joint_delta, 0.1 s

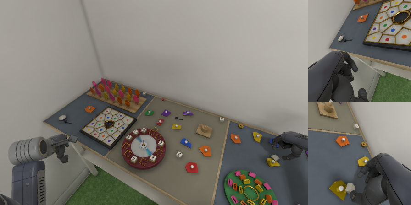R joints 78 58 -67 72 76 -70 -42, 504 -481 840, 0 1 -100, 91 41 0, 19, tips 15 23 124, 15 70 125, 7 44 74, -10 40 66, -21 39 59. L joints 101 18 -67 114 16 -83 5, 385 413 839, 0 0 -100, -86 -50 0, 25, tips 16 -19 106, 16 -75 107, 6 -44 74, -10 -40 66, -21 -39 60. Torso joints 541. Base. Camera 116 -15 1412, 74 12 -66, 14 -99 -2

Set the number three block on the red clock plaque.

R495502505482507499481499t500500500i499500500m500500500r500500500l500500499 L500500500500500500500501t500501500i499500500m500500501r500500501l500500500 B500500500
